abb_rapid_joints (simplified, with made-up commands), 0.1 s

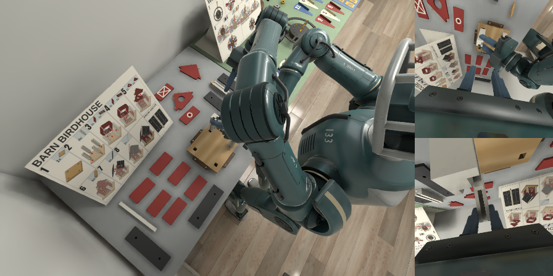R joints 102 -13 -111 105 -135 84 -62, 411 151 130, 78 17 -61, -21 98 0, 23. L joints 138 14 -120 94 -51 100 -17, 399 120 304, -8 40 -91, -98 -20 0, 36. Torso joints 403. Base. Camera 213 465 819, 22 -32 -92, -66 -75 10
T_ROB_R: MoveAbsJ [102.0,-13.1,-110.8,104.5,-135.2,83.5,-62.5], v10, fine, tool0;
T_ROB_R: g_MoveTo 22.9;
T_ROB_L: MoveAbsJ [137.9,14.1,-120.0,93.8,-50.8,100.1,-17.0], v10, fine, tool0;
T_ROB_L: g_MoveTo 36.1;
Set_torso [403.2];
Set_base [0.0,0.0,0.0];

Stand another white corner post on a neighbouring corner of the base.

T_ROB_R: MoveAbsJ [101.6,-14.1,-111.2,103.2,-135.6,83.3,-62.6], v60, fine, tool0;
T_ROB_R: g_MoveTo 0.3;
Set_base [-0.2,0.0,0.0];
